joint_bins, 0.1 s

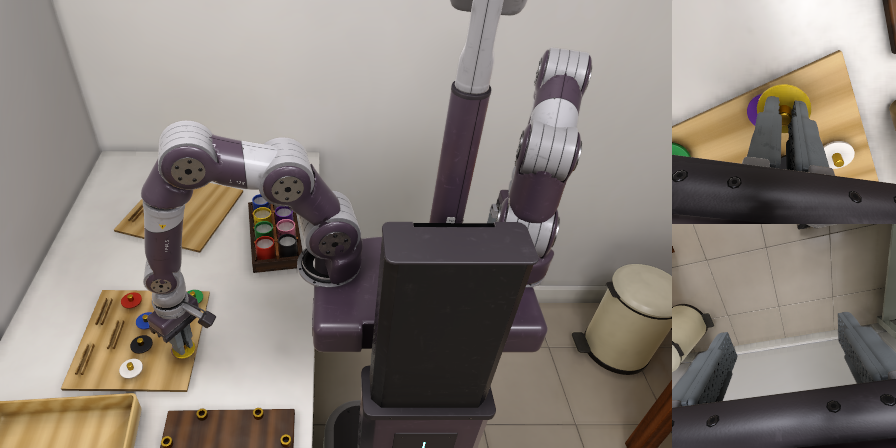R joints 19 9 41 117 0 13 -19, 308 -273 113, 0 0 -100, 0 100 0, 94. L joints 102 30 28 110 -3 12 -45, -7 506 71, -1 0 -100, -81 59 1, 12. Torso joints 717. Base. Camera -732 190 1072, 74 -1 -67, -1 -100 1

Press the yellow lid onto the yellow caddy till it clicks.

128 128 128 128 128 128 128 255 114 120 129 136 128 127 142 0 128 128 128 128
